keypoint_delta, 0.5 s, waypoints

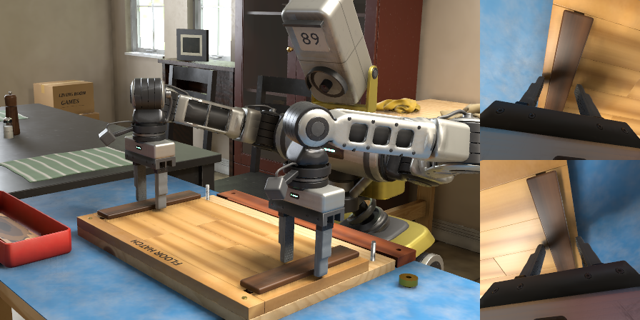R -174 372 1215, 0 100 0, -65 0 76, 60. L 99 372 901, 0 100 0, -66 0 75, 60. Base. Camera 1287, 0 23 97, 100 -1 0

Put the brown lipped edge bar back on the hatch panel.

R511466515476500521525500478 L515467508519500473484499528 B500500500
